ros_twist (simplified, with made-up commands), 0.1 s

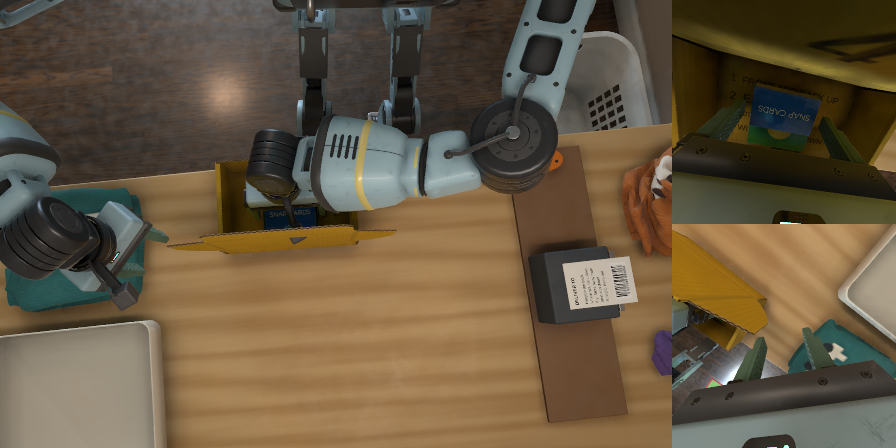R 474 -349 176, -1 20 -98, 79 -60 -13, 51. L 391 -147 51, 15 1 -99, 5 -100 0, 103. Base. Camera 552 -72 942, -15 1 -99, 2 100 0

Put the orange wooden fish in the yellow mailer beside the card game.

right_twist: {linear: {x: 0.000, y: 0.000, z: 0.000}, angular: {x: 0.00, y: 0.00, z: 0.00}}
right_gripper: {position: 0.051}
left_twist: {linear: {x: -0.042, y: 0.116, z: 0.157}, angular: {x: -0.09, y: 0.10, z: 0.00}}
left_gripper: {position: 0.103}
cmd_vel: {linear: {x: 0.000, y: 0.000}, angular: {z: 0.00}}
